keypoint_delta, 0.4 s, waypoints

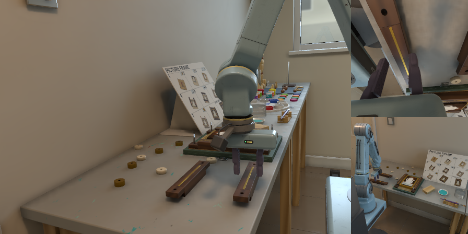R 124 255 615, 0 100 0, -92 0 39, 37. Base. Camera 304, -1 20 98, 100 7 0

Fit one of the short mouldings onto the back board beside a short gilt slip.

R501519501499500501499500501 B500500500
